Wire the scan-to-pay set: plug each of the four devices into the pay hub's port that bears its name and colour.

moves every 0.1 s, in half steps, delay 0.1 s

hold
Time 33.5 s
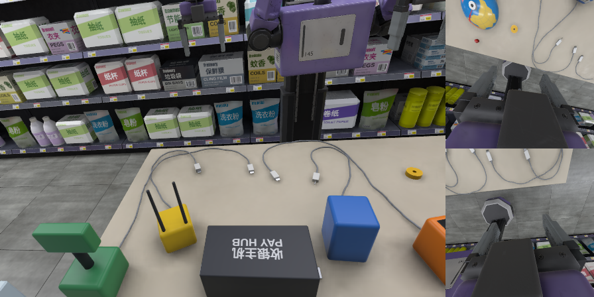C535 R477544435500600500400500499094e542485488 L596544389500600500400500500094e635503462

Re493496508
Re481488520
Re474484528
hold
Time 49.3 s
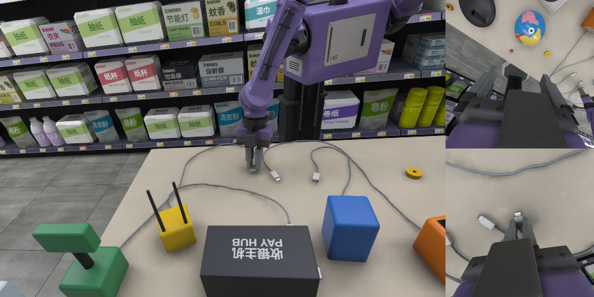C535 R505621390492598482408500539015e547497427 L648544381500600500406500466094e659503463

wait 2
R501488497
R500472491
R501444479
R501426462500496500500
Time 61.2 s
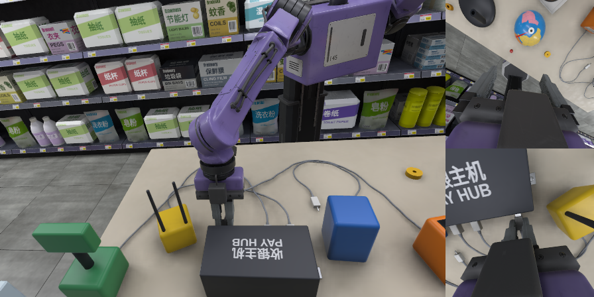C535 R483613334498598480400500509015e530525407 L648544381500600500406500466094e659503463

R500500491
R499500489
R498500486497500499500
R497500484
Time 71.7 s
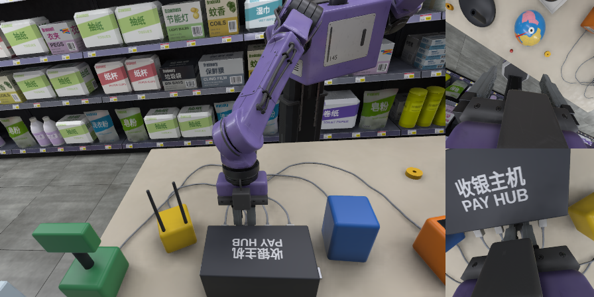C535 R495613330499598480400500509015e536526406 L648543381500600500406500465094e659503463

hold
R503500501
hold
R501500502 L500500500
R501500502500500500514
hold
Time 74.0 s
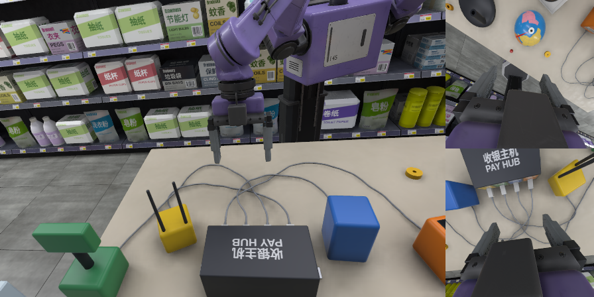C535 R496580350499598480400501509094e546499424 L648544381500600500406500466094e659503463

hold
hold
hold
hold
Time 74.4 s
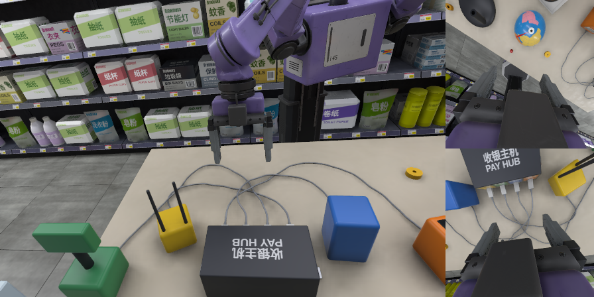C535 R497580350499598480400501509094e546499424 L648544381500600500406500466094e659503463

hold
hold
hold
hold
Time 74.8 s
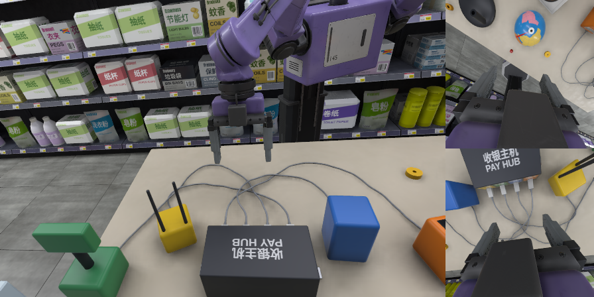C535 R497580350499598480400501509094e546500424 L648544381500600500406500465094e659503463

done
